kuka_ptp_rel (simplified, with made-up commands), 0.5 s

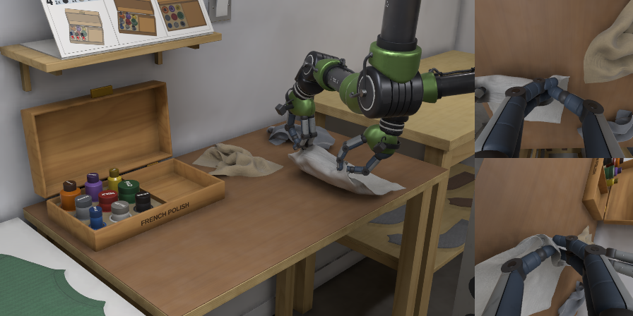R joints -48 -19 100 3 -72 8, 326 49 907, 54 52 -66, 55 38 74, 0, tips 0 -4 141, 12 7 144, -12 6 144. L joints -25 -4 93 -17 -53 -153, 473 64 927, -1 0 -100, 100 -7 -1, 0, tips 0 0 140, 12 -2 143, -12 -10 146. Torso joints 826. Base. Camera -589 1169 1527, 71 -59 -39, -64 -77 1

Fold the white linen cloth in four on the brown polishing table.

R: PTP_REL {A1 2.05, A2 -1.16, A3 1.63, A4 -0.26, A5 -2.34, A6 -1.85}
L: PTP_REL {A1 -3.87, A2 1.16, A3 -1.46, A4 -1.14, A5 0.20, A6 1.59}
